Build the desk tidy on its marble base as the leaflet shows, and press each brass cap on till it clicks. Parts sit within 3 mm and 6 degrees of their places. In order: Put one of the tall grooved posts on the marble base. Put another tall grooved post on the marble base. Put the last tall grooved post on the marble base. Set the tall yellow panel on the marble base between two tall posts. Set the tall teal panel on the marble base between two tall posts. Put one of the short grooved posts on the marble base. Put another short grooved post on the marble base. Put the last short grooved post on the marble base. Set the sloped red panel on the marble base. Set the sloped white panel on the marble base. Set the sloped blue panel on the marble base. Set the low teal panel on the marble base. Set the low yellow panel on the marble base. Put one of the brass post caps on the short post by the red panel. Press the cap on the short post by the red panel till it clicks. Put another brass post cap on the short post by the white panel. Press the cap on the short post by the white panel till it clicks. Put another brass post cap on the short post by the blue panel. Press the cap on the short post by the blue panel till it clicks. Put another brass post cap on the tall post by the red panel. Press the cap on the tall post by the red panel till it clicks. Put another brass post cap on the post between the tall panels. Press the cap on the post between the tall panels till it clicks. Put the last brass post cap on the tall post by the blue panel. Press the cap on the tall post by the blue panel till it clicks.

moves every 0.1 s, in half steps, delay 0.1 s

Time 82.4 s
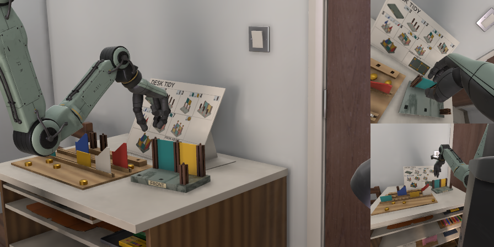C513 R468612719502600504578496563029t519532648i531580650m508580650r487548579e401600636

R439486584499494502500
R439500586
R439512586500496500500
R439522584500494500500
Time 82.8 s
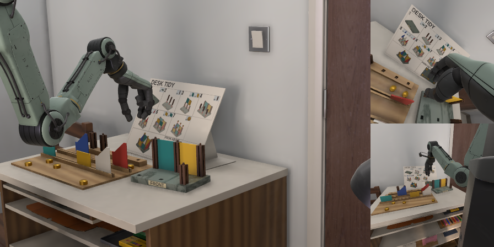C513 R456609735501600503576498565029t519532648i531580650m508580650r487548579e401597647

R439528584
R441530583501496502500
R441532583499494502500
R439532586
